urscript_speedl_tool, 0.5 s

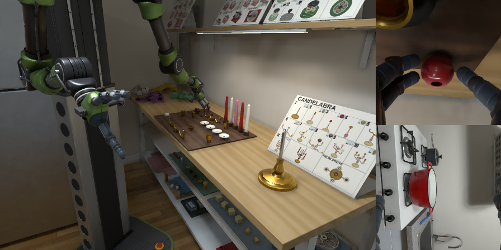R -153 192 501, 71 14 -69, 10 -99 -9, 126, tips 0 -75 146, 12 74 147, -12 74 147. L 127 496 1665, 45 86 22, -43 0 90, 43, tips 0 31 146, 12 -30 146, -12 -30 147. Base. Camera 535, 0 36 93, 100 0 0

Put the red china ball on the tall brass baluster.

speedl(in_tool([0.000, 0.000, 0.000, 0.00, 0.00, 0.00]), a=5) # right
rq_move(0) # right
set_thumb([0.000, 0.000, 0.000]) # right
set_index([0.000, 0.000, 0.000]) # right
set_middle([0.000, 0.000, 0.000]) # right
speedl(in_tool([0.000, 0.000, 0.007, 0.00, 0.00, 0.00]), a=5) # left
rq_move(223) # left
set_thumb([0.000, -0.034, -0.014]) # left
set_index([0.000, 0.025, -0.008]) # left
set_middle([0.000, 0.025, -0.008]) # left
set_base([0.000, 0.000, 0.000])
